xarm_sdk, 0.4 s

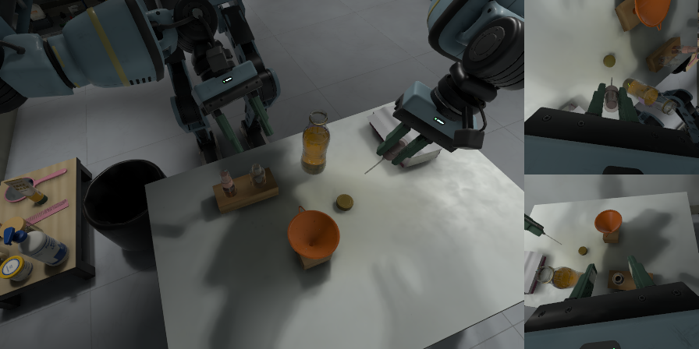R 523 -19 188, 68 18 -71, 25 -97 0, 56. L 631 209 151, -15 -38 -91, -68 -63 38, 23. Base. Camera 862 -95 565, -56 14 -82, 35 93 -8
right.set_servo_cartesian([522.6, -18.8, 188.0, 179.9, -44.7, 14.6])
right.set_gripper_position(434)
left.set_servo_cartesian([630.9, 209.4, 151.1, 157.5, -9.6, -43.5])
left.set_gripper_position(176)
base.move(0.0, 0.0, 0.0)

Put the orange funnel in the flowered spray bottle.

right.set_servo_cartesian([522.6, -19.1, 187.4, 179.9, -44.7, 14.6])
left.set_servo_cartesian([658.1, 266.5, 138.4, 152.1, -12.0, -48.6])
left.set_gripper_position(100)
base.move(-0.2, 0.1, 0.0)
